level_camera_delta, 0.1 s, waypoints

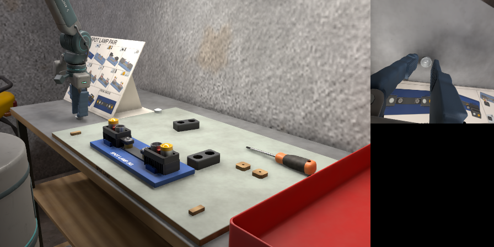R -383 332 1198, -10 99 13, -62 -17 76, 32. Base. Camera 362, 0 30 95, 100 0 0

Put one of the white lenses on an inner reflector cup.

R500511500500500500500 B500500500
